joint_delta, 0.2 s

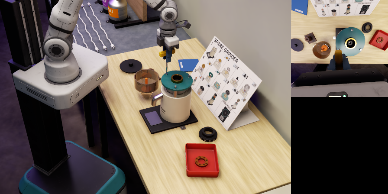R joints -36 18 116 -1 46 -24, 428 267 301, 1 0 -100, 88 -48 1, 16. Torso joints 574. Base. Camera 1201 -1017 1343, -43 63 -64, 82 57 0

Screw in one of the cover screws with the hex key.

R501504498506499775485 B500500500
